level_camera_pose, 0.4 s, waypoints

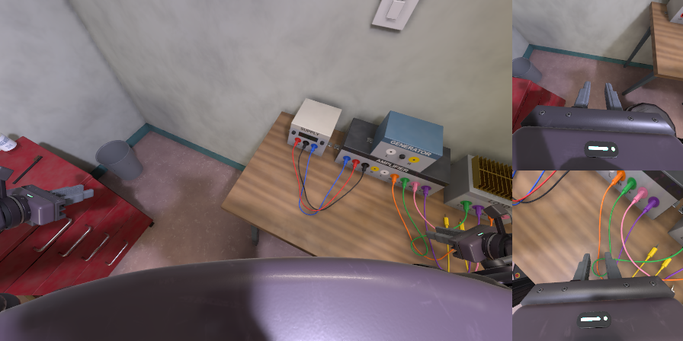R 526 590 151, -17 87 47, 94 0 35, 27. L -472 491 237, 27 70 66, 93 -1 -38, 27. Base. Camera 1478, 0 85 53, 100 0 0
R632648288483587547594500535027 L382623309527570566593499462027 B500500500

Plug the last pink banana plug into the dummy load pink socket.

R627649269465587535570500571027
